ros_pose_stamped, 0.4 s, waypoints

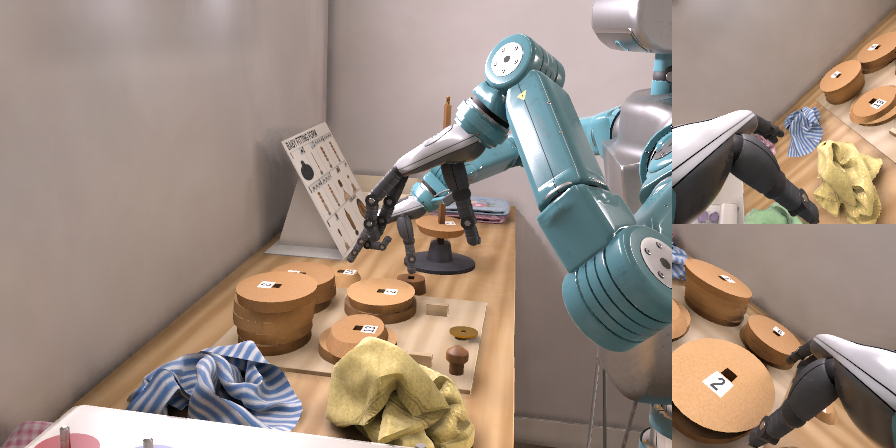R 541 -190 859, 11 20 -97, 99 8 13, 71, tips 15 -12 123, 16 105 124, 6 43 74. L 409 319 1052, 0 0 -100, -100 0 0, 96, tips 15 12 123, 21 -106 124, 4 -106 125. Base. Camera 313 1260 1289, 21 -95 -24, -98 -22 2
right_pose: {position: {x: 0.5406, y: -0.1901, z: 0.8585}, orientation: {x: -0.668, y: -0.735, z: -0.110, w: 0.025}}
right_gripper: {position: 0.0715}
right_thumb: {thumb_x: 0.0152, thumb_y: -0.0121, thumb_z: 0.1227}
right_index: {index_x: 0.0156, index_y: 0.1053, index_z: 0.1239}
right_middle: {middle_x: 0.0062, middle_y: 0.0434, middle_z: 0.0739}
left_pose: {position: {x: 0.4088, y: 0.3194, z: 1.0524}, orientation: {x: -0.707, y: 0.707, z: 0.000, w: 0.000}}
left_gripper: {position: 0.0960}
left_thumb: {thumb_x: 0.0152, thumb_y: 0.0120, thumb_z: 0.1231}
left_index: {index_x: 0.0212, index_y: -0.1057, index_z: 0.1242}
left_middle: {middle_x: 0.0041, middle_y: -0.1062, middle_z: 0.1253}
base: {forward: 0.0000, left: 0.0000, turn_left: 0.000}

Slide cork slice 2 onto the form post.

right_pose: {position: {x: 0.5283, y: -0.1359, z: 0.8533}, orientation: {x: -0.696, y: -0.712, z: -0.078, w: 0.050}}
right_thumb: {thumb_x: 0.0154, thumb_y: -0.0122, thumb_z: 0.1227}
right_index: {index_x: 0.0156, index_y: 0.1054, index_z: 0.1240}
right_middle: {middle_x: 0.0062, middle_y: 0.0434, middle_z: 0.0740}
left_pose: {position: {x: 0.4092, y: 0.3195, z: 1.0522}, orientation: {x: -0.707, y: 0.707, z: 0.000, w: 0.000}}
base: {forward: 0.0000, left: -0.0001, turn_left: 0.000}
